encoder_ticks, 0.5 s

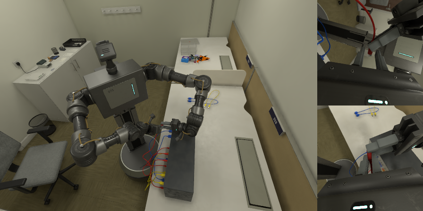R joints 89 11 -102 114 -30 -2 -116, 367 133 295, -19 73 -66, 86 45 25, 11. L joints 89 35 -116 94 -51 73 -78, 365 158 295, -80 -55 -24, -20 -13 97, 31. Torso joints 809. Base. Camera 925 -137 1127, -63 31 -71, 52 85 -9
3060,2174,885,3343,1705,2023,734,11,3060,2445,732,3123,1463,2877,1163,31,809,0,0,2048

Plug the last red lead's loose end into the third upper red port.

3060,2172,885,3342,1705,2021,735,0,3098,2477,712,3079,1435,2887,1172,31,808,0,0,2048
